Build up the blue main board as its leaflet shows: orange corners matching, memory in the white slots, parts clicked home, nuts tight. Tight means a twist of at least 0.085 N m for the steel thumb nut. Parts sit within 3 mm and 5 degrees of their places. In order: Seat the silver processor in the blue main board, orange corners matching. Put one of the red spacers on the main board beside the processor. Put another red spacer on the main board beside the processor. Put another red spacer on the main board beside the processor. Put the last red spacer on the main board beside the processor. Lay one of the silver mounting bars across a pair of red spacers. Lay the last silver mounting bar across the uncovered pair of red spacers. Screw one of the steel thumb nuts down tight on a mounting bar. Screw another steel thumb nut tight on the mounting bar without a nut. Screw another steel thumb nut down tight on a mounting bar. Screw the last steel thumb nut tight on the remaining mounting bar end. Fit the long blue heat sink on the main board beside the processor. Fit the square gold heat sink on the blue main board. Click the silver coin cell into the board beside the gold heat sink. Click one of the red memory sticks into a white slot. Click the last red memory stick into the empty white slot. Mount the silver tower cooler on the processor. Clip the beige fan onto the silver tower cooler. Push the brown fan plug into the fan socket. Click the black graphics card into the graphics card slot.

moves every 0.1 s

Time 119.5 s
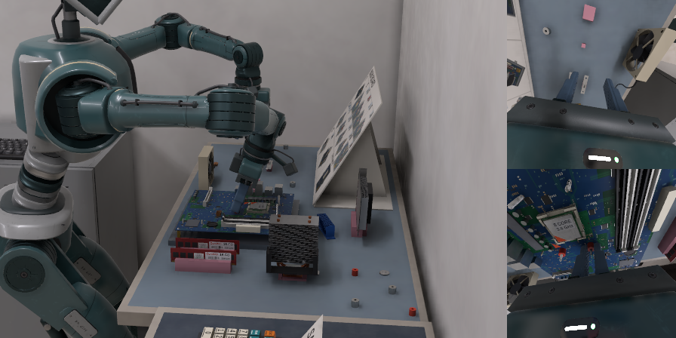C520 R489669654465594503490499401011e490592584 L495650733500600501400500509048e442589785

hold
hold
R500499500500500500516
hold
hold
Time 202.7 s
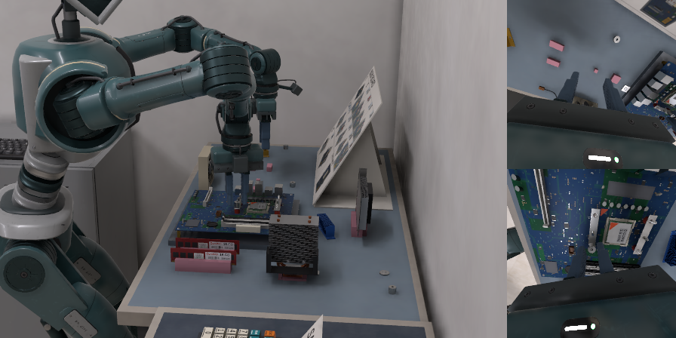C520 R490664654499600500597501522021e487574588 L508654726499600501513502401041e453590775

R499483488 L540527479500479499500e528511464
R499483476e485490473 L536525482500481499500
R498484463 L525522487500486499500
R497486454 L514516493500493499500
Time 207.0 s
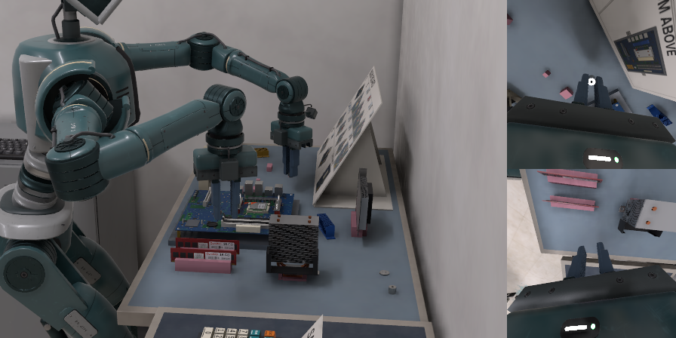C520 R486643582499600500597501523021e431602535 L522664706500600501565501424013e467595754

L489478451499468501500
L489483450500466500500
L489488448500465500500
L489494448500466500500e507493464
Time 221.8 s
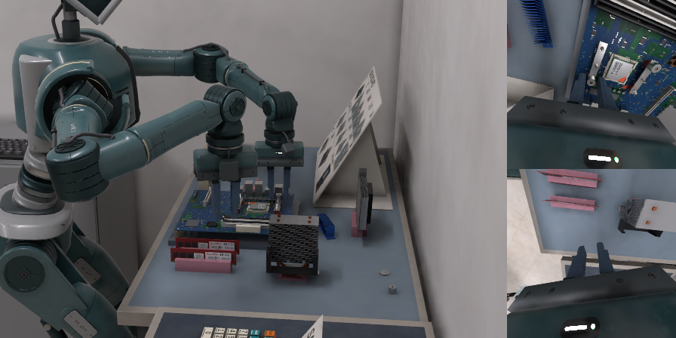C520 R486643582499600500597501523021e431602535 L514665666500600501400500492022e473599728

L500499500500444500500e500497500
L500500500500444500500
L500500500500444500500
L500500500499444500500e501499500
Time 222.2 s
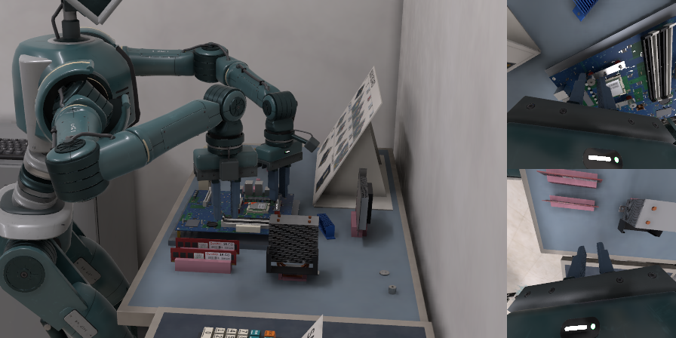C520 R486643582499600500597501523021e431602535 L514665666500600501438501422022e473599727

L500500500499443500500
L500500500500443500500e500497500
L500500500500444500500
Re500501500 L500500500500444500500e500495499
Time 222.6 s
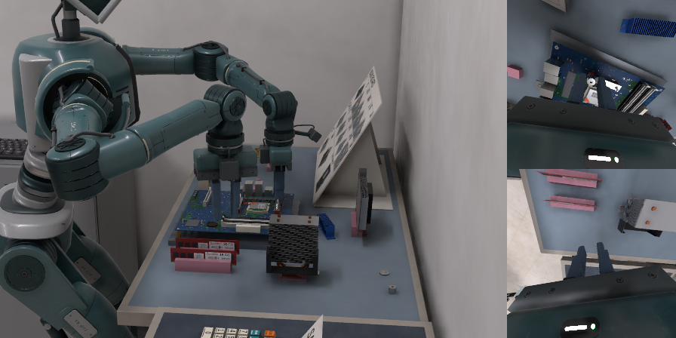C520 R486643582499600500597501523021e431602535 L514665666500600501517501401022e473598727

L500500500500443500500
L500500500500444500500
L500500500500443500500e500498499
L500500500500443500500
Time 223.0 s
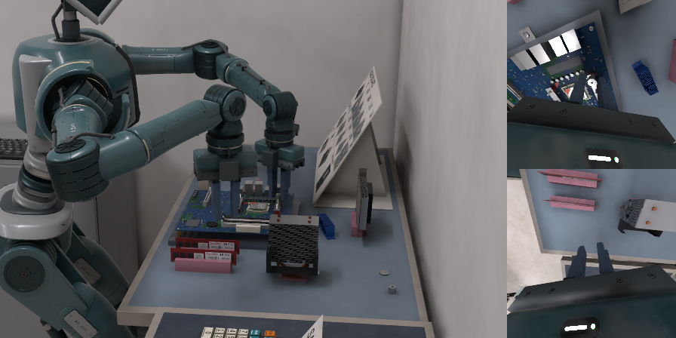C520 R486643582499600500597501523021e431602535 L514665666500600501584501446022e473597727

L500499499500444500500e499495500
L500500499500444500500
L500500500500447500500
L500500500500466500500
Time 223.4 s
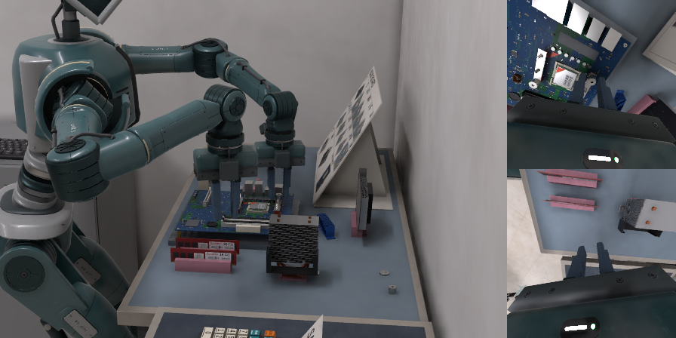C520 R486643582499600500597501523021e431602535 L514665666499600501598500520022e473596726

hold
L500500500
L500500500500500500500
hold
L500500500500500500486
hold
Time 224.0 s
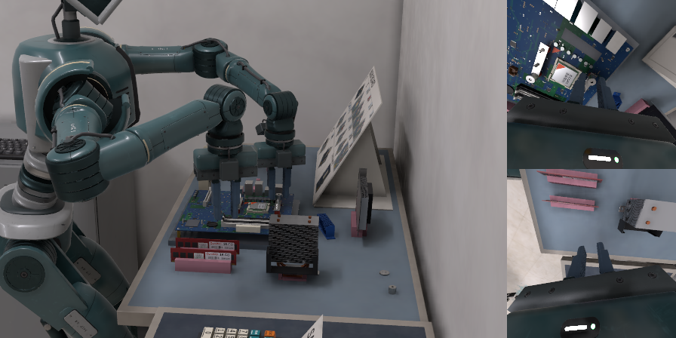C520 R486643582499600500597501523021e431602535 L514665666499600501597500525019e473596726

hold
hold
L499500500500504500500
L499500500500523500495e499498502
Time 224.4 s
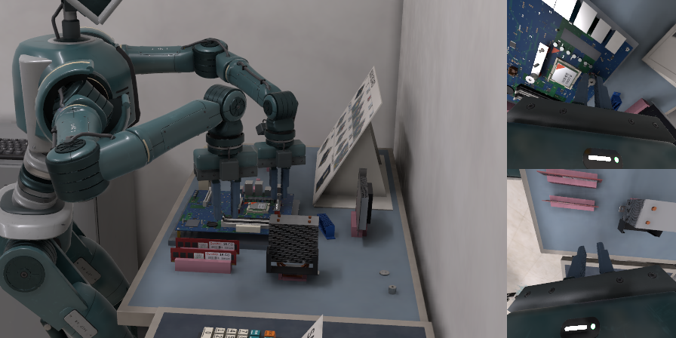C520 R486643582499600500597501523021e431602535 L514665666500600501597500523012e473596727

L499500500500544500500
L499500500500555500500
L500500500500557500500e500503501
L500500500500556500500
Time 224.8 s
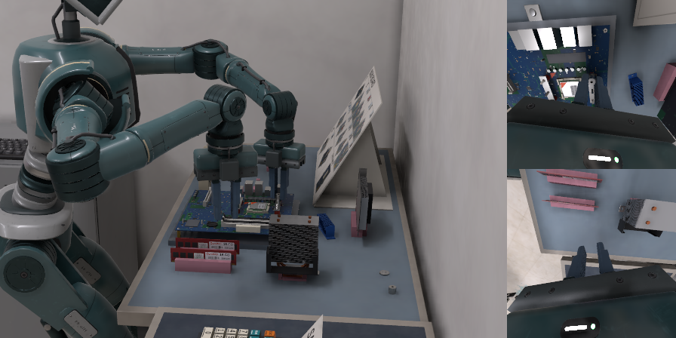C520 R486643582499600500597501523021e431602535 L514665666500600501588501453012e473596727

L500500500500557500500e500500500
L500500500500556501500
L500500500500556500500
L500500500500556500500e500503501
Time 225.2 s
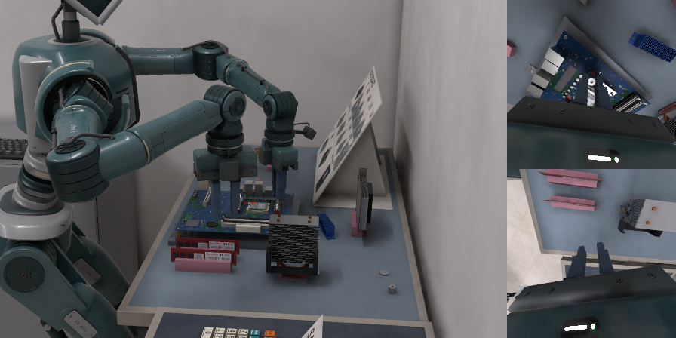C520 R486643582499600500597501523021e431603535 L514665666500600501525501403012e473597727

L500500500500557500500
L500500500500557500500e501501500
L500500500500556500500
L500500500500556500500
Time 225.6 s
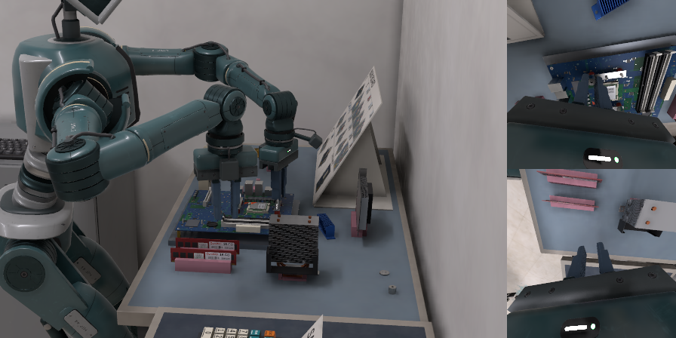C520 R486643582499600500597501523021e431602535 L514665666500600501445501416012e473598728

L500500499500557500500e500500500
L500500499500557500500
L500500499500556500500
L500500499500556500500
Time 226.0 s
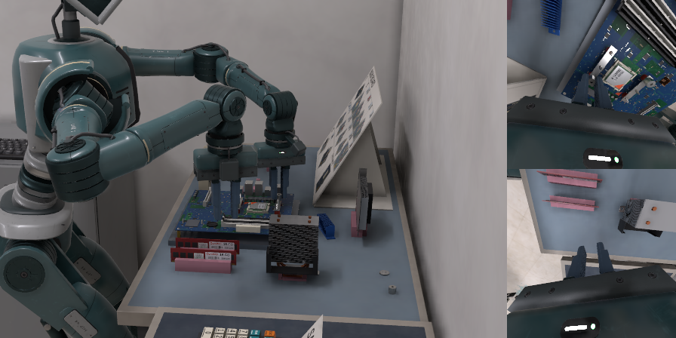C520 R486643582499600500597501523021e431602535 L514665666500600501401500485012e473599728

L500500499500556500500e500499500
L499500499500556500500
L499500499500557500500
L499500499500557500500e500501500
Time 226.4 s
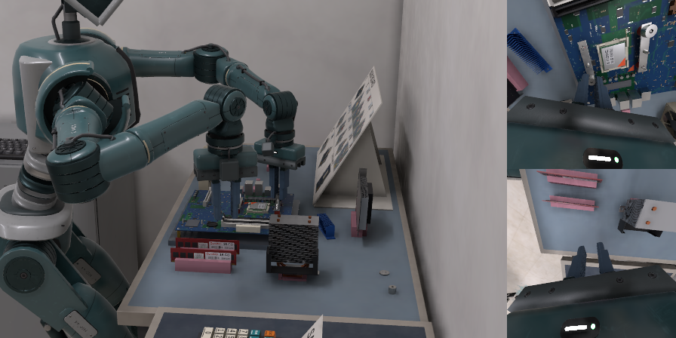C520 R486643582499600500597501523021e431603535 L514665666500600501422499562012e473600728

L499500499500557501500
L499500499500556501500
L499500500500557500500e501501499
L499500500500557500500
